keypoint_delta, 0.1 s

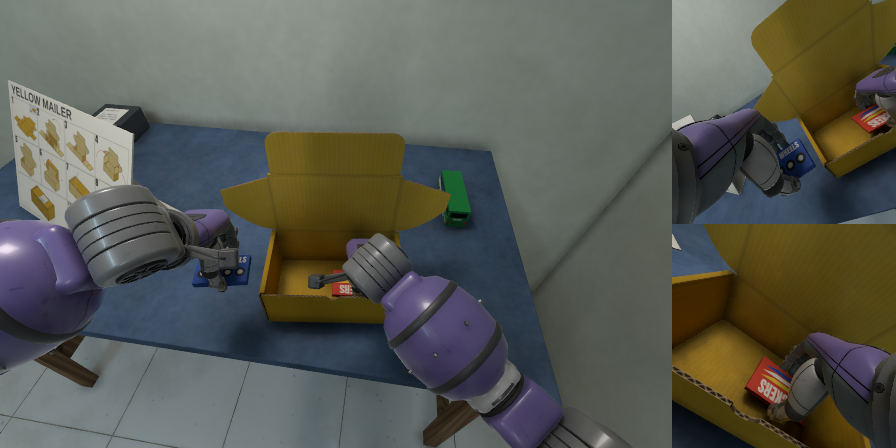R 40 550 346, 0 100 -1, 1 1 100, 53, tips 15 13 124, 21 79 126, 4 83 125, -13 76 121. L -169 413 286, -1 100 -1, 1 -1 -100, 44, tips 16 -16 124, 22 -75 126, 4 -75 125, -13 -75 122. Base. Head 0 48. Camera 590, 0 74 67, 100 0 0

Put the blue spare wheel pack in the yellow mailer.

R501515499500500515500500485t502520497i499481497m500500500r500500500 L500500500500499515500499485t501477495i499513498m501506498r500504499 B500500500
